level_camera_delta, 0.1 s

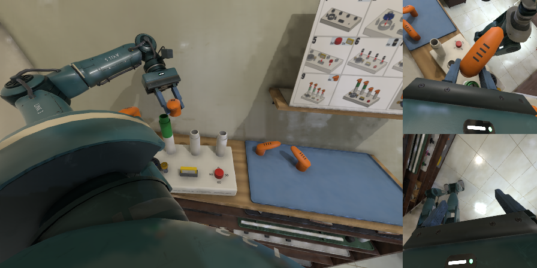R 427 272 -194, 0 100 0, 65 0 -76, 110. L -89 242 407, 43 72 -54, -79 1 -61, 41. Base. Head 49 41. Camera 529, 0 66 75, 100 0 0

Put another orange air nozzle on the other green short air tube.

R500500500 L463509516497520500492 E499500
